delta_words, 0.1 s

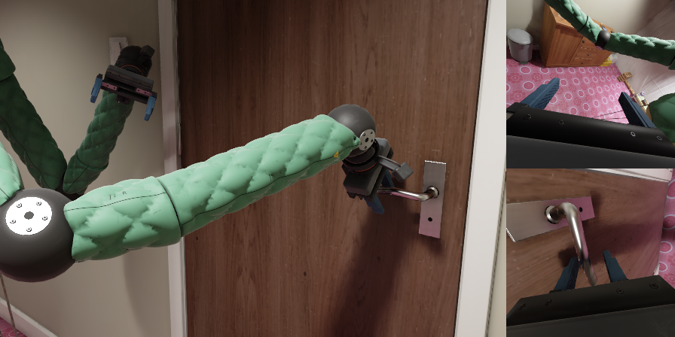R 255 260 921, 45 70 55, -45 71 -54, 46. L -295 98 1092, 5 45 -89, -91 -35 -23, 110. Camera 1266, 0 22 98, 100 0 0

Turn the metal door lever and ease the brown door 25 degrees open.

R right 0 tipaway 0 close 40 L right 0
